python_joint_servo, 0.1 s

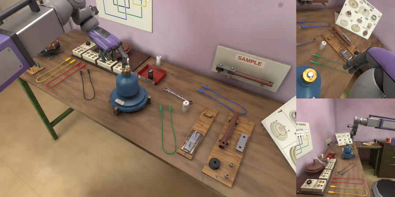R joints -9 97 115 -37 -94 83, 671 -12 270, 0 0 -100, 21 -98 0, 73, tips 15 4 122, 24 91 122, 6 92 123, -8 31 75, -18 32 68. Torso joints 700. Camera 220 -477 696, 59 41 -70, 56 -83 -1
arm.servo_j([-0.159, 1.689, 0.115, -0.648, -1.637, 1.457])
arm.gripper.move(0.073)
arm.move_thumb(0.015, 0.004, 0.122)
arm.move_index(0.024, 0.091, 0.122)
arm.move_middle(0.006, 0.092, 0.123)
arm.move_ring(-0.008, 0.031, 0.075)
arm.move_little(-0.018, 0.032, 0.068)
torso.move(0.700)

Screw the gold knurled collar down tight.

arm.servo_j([-0.159, 1.708, 0.096, -0.642, -1.605, 1.384])
arm.gripper.move(0.092)
arm.move_thumb(0.015, -0.007, 0.122)
arm.move_index(0.024, 0.102, 0.119)
arm.move_middle(0.006, 0.103, 0.123)
arm.move_ring(-0.009, 0.032, 0.078)
arm.move_little(-0.018, 0.033, 0.070)
